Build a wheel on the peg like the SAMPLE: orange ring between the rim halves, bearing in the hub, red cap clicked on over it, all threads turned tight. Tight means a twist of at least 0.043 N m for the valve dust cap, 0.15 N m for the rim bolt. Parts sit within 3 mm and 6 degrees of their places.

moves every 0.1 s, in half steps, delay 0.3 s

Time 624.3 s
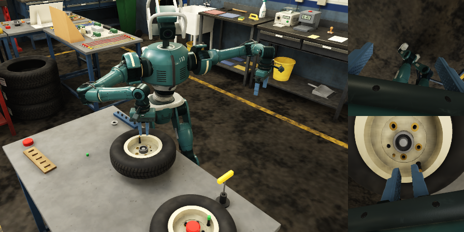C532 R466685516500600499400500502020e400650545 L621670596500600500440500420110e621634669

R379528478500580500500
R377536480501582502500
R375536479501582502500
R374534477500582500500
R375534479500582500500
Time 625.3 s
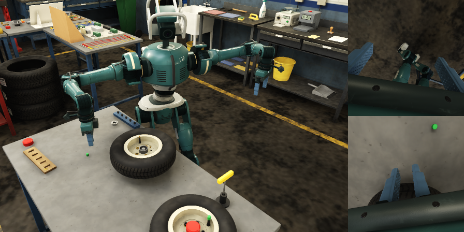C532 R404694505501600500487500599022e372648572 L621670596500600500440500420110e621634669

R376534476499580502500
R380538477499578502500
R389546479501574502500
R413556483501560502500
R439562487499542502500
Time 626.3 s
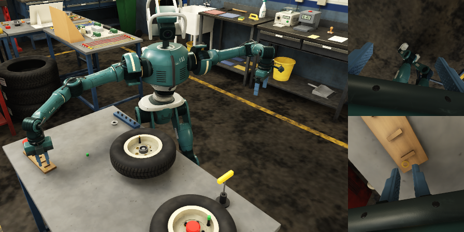C532 R352718497501600500588499548022e376653567 L621670596500600500440500420110e621634669

hold
R500502500
R500506500
R500510500
R502512499
R500510500
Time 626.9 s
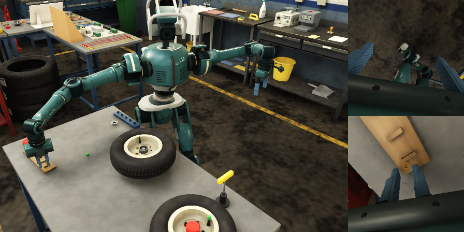C532 R352720496500600500588500548022e376653567 L621670596500600500440500420110e621634669

R500510500
R501510502
R501510502
R500510500502500501500
R500510500
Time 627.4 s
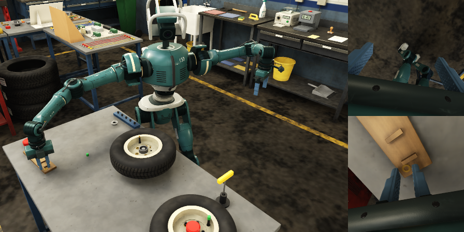C532 R352723496500600499588500548022e376654566 L621670596500600500440500420110e621634669

R502510499500500500500
R500500500500500500500
hold
hold
hold
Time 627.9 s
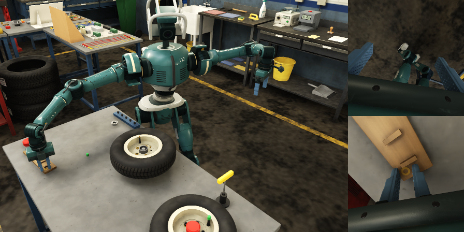C532 R352725496500600500588500548022e377655566 L621670596500600500440500420110e621634669

hold
hold
R500500500500500500491
hold
R498500501
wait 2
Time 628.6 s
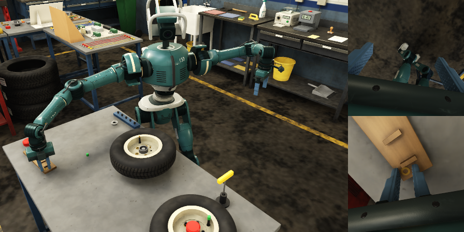C532 R352725496500600501588500548017e377655565 L621670596500600500440500420110e621634669

R500490500498500501500
R498472501
R509450502498498501500
R526432504500492500500
R555428506500482500500
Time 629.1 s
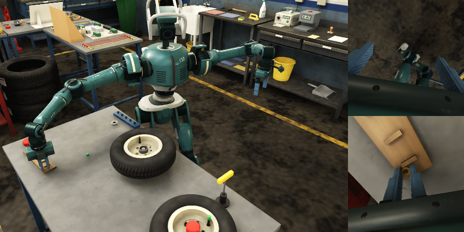C532 R352723497500600500588500548015e377655566 L621670596500600500440500420110e621634669

R591438507499470498500
R614450510502462499500
R625460511502460499500
R629466510502458499500
R629466512501458498500
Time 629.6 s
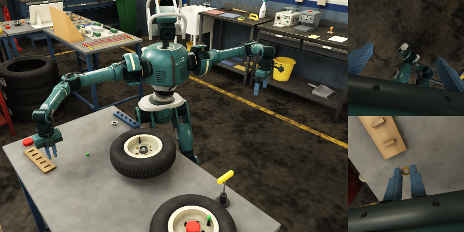C532 R367706498500600499578501562015e372649573 L621670596500600500440500420110e621634669

R629466512501456498500
R629466510501456498500
R631466510502458499500
R629466510502458499500e534500450
R629468512499458498500e540498448
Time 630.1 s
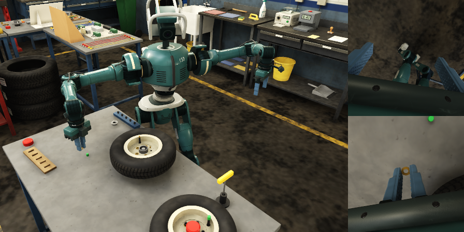C532 R401696501500600499548501588015e372649572 L621670596500600500440500420110e621634669

R627466512499458498500e548496444
R627466512502458499500
R627466511502458499500
R625468511500458500500
R623470512500458500500e579486445
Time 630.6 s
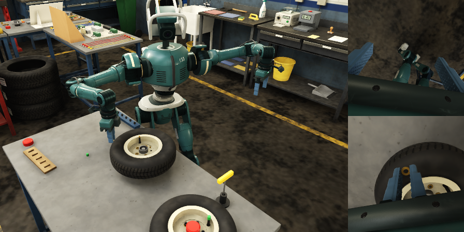C532 R436687505500600499510501599015e382649559 L621670596500600500440500420110e621634669

R612490510500464500500e571478457 Le500500500
R593518507500470500500e562490467
R563542504499478498500e538512480
R536558503501488498500e520518491
R515560502
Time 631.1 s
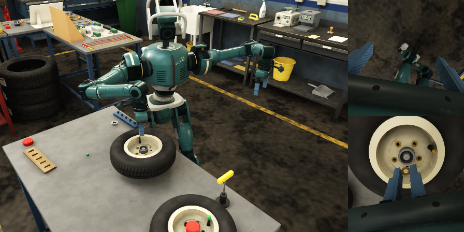C532 R468681508499600499473500596015e403645543 L621670596500600500440500420110e621634669

R504554501500498500500
R500544500
R500536500
R498524499
R498512501
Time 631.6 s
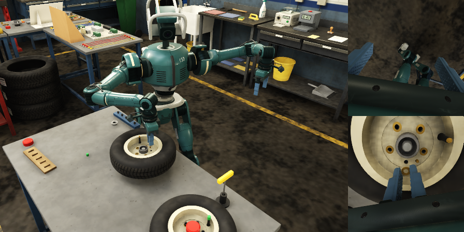C532 R475695508499600500465500594015e409650540 L621670596500600500440500420110e621634669

R500502500
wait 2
R502506499499500498500
R504518501
R504524501
R502524499
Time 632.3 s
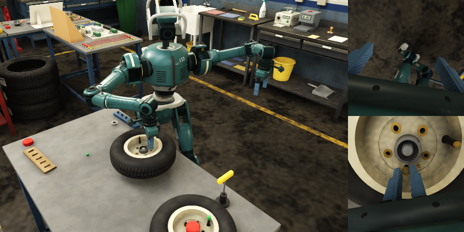C532 R475700508500600500465500594015e408652541 L621670596500600500440500420110e621634669

R500516500
R500506500500502500505
hold
R500504500500500500500
R500492500
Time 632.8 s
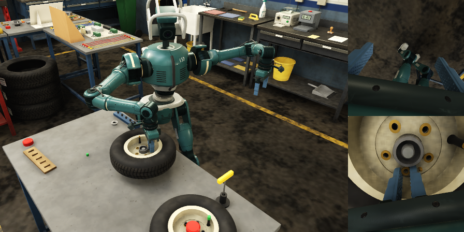C532 R476704508501600500465501594015e408654541 L621670596500600500440500420110e621634669

R500472500
R492452502
R479440507
R455428516 L495488497500502500500
R428414527500502500500 L488472493500504500460
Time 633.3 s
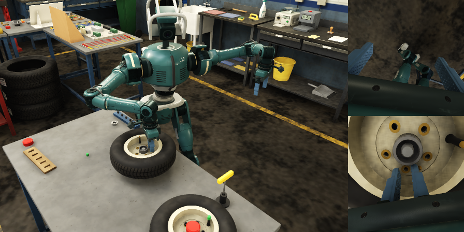C532 R476702508501600500465501594020e408653541 L621670596500600500440500420110e621635669

R415408532 L465466478500512500460
R415414532502502499500 L435468457500522500460
R432434524 L410478441500528500460
R453454516 L398490432500532500460e486436429
R473474509 L393498429500536500460e479436421
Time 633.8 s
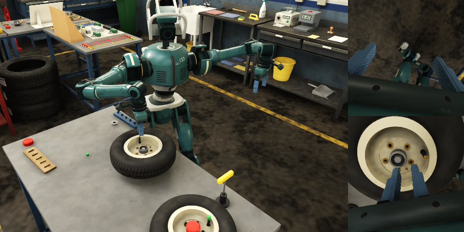C532 R462681514501600499466502594020e396646547 L618665594500600500436500423097e621631666

R490490503 L390500427500536500460e473444412
L390502427499536502464e466454408
R500500500 L390502427499536502500e459460405
L400510435498534501500e460472409
L413522444498530501500e462484419
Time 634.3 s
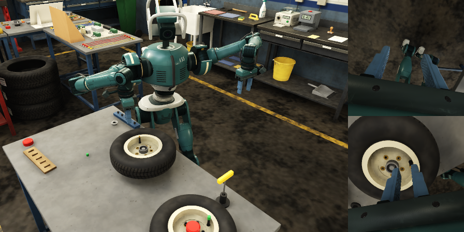C532 R451670518501600500466501594020e389643552 L590663576501600501416501446052e616615646

L440532460499520502500
L469534477501510502500
L489524490
L497512497
L500504500498500501500
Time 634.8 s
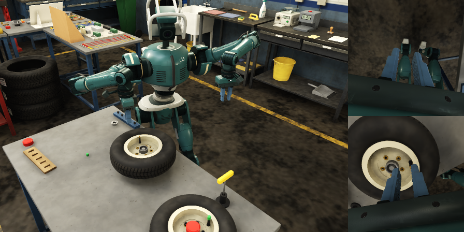C532 R450670518501600500466501594020e389643552 L566667560500600500404500471025e606608624

hold
hold
B500500498
B499500493
B497501487
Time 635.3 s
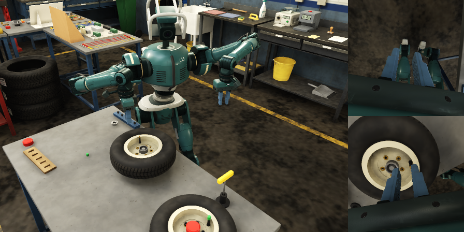C532 R450670518501600500466501594020e389643552 L564670559500600500404500473025e606610622

B495501480
B494501472
B493501466
B491502460
B490503454
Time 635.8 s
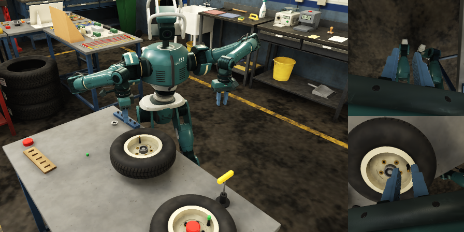C532 R446670520501600500470500595020e386643557 L561670557500600500403500476025e605610618

B489503448
B488503443
B487503439
R500500500 B486503433
B485504429
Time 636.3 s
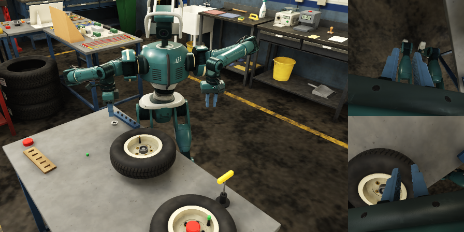C532 R426670534501600500486501599020e373643580 L546670552500600500400500492025e599610605

B485504426
B484504423
B484504421
B483505418
B482505417
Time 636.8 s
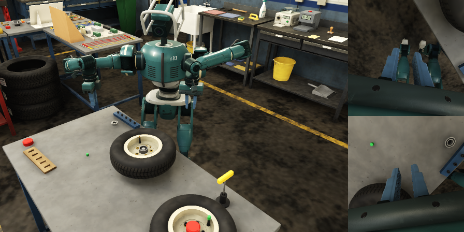C532 R399670561501600499511501599020e359643619 L519670548500600500402500518025e584610586

B482505416
B483505417
B483505416
B483504417
B483504418
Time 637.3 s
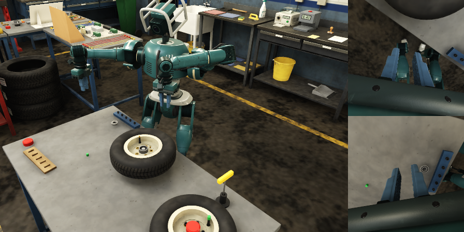C532 R378670602501600499541501591020e358643670 L488670552500600500412500547025e561610569

B483504421
B483505423
B484504426
B486504430
B487504434
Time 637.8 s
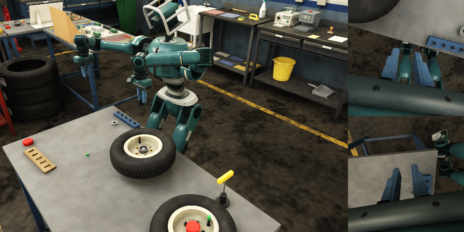C532 R369670648500600499567501574020e371643718 L459670567500600500431500572025e534610559

B487503438
B488503443
B489502448
B490502454
B491502460
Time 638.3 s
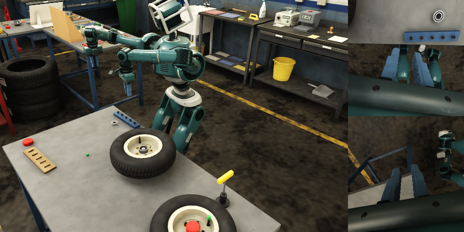C532 R374670686500600499584501554020e394643754 L440670584500600500452500588025e510610558

B493502466
B495501473
B496501479
B497501486
B498500493
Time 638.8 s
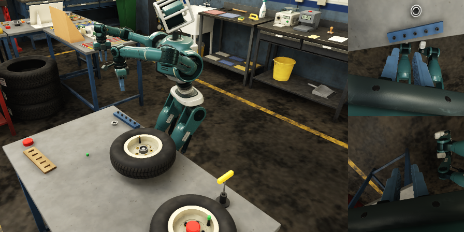C532 R382670710500600499592501539020e414643773 L430670599500600500467500595025e495610561

hold
hold
hold
hold
hold
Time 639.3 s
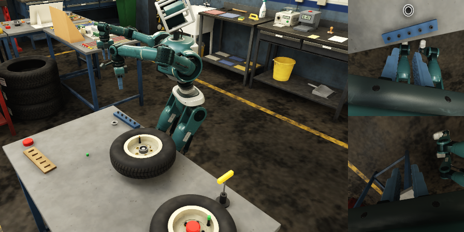C532 R385670716500600499594501535020e419643778 L428670603500600500472500596025e491610562

L499504502
L494518510500504500500
L487540522500508500500
L477570539500512500500
L468598552500516500500e436528525
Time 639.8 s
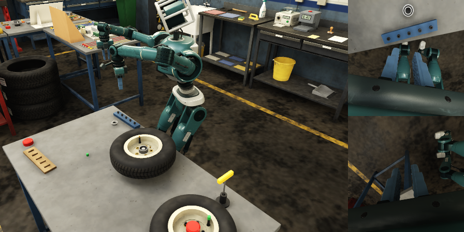C532 R385670716500600499594501535020e419643778 L427671603500600500472500596025e491610562

L464612559500518500500e425536536
L462614561500520500500e422546541
L467608556500518500500e430552539
L473596546501514502500e442548538
L481574532501510502500
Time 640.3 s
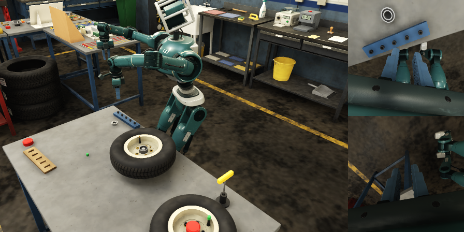C532 R385670716500600499594501535020e419643778 L420694616501600500485500599025e477616568

L490550517
L493524506501502502500
hold
hold
hold
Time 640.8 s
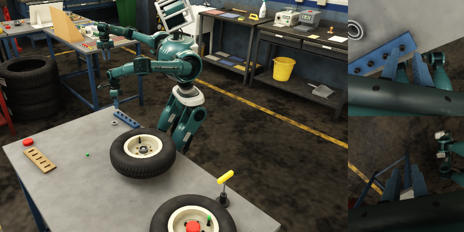C532 R385670716500600499594501535020e419643778 L415715625500600500495500600025e463628576

hold
L504518493
L509536487
L508540490
L503530495
L502516499
